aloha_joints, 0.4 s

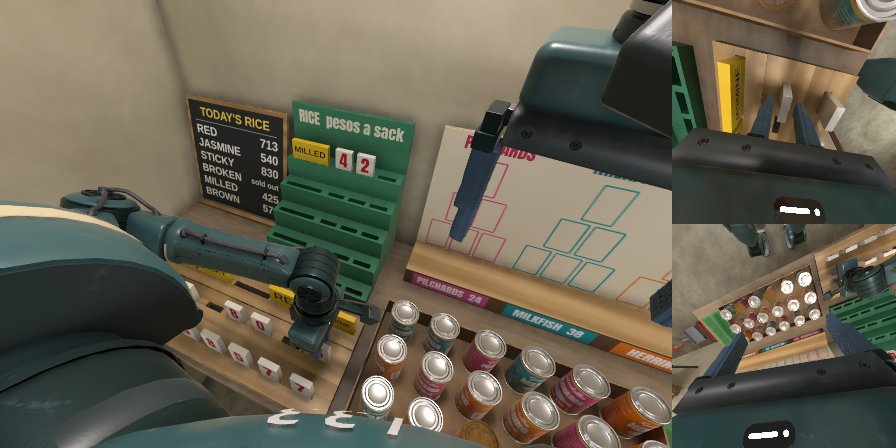R joints 123 16 -81 107 -54 97 -84, 288 3 471, 0 0 -100, 0 100 0, 110. L joints 41 59 -76 126 54 -82 166, 301 222 71, 0 0 -100, -99 -16 0, 28. Torso joints 490. Base. Head 34 43. Camera 98 47 623, 60 41 -68, 56 -83 0
[0.719, 1.031, -1.324, 2.200, 0.935, -1.425, 2.897, 0.25, 2.145, 0.274, -1.409, 1.867, -0.945, 1.686, -1.466, 1.00, 0.490, 0.000, 0.000, 0.000, 0.599, 0.749]

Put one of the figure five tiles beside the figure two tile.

[0.719, 1.032, -1.324, 2.200, 0.935, -1.425, 2.897, 0.06, 2.145, 0.274, -1.409, 1.867, -0.945, 1.686, -1.466, 1.00, 0.490, 0.000, 0.000, 0.000, 0.598, 0.748]
